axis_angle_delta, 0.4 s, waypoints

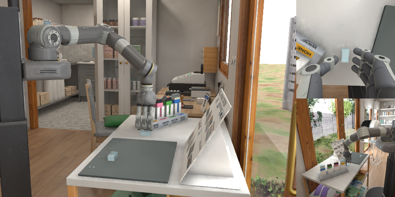R 513 -143 55, -2 -3 -100, -52 -85 4, 40, tips 0 -33 175, 30 31 178, 0 31 178, -30 31 178. Base. Camera -69 -1455 438, 41 90 -17, 91 -41 1

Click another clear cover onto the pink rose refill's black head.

position: 0.0 0.0 -2.9; rotation: 0.10 -0.95 0.31 0.6; gripper: 4.1; thumb: 0.0 0.1 0.0; index: 0.0 -0.2 0.0; middle: 0.0 -0.1 0.0; ring: 0.0 -0.1 0.0
base: 0.0 0.0 0.0
